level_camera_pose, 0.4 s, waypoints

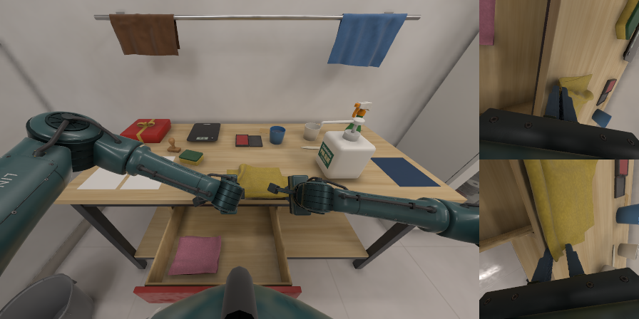R 174 442 371, 0 74 67, -1 -67 74, 24. L -33 443 375, -2 74 67, 0 -67 74, 3. Base. Head 0 38. Camera 1217, 0 62 79, 100 0 0
R543610343500574567499433574024 L492611344498574567500433574003 B500500500 E500500

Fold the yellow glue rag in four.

R544610337499574567500433574024 L492611344498575566500434575004
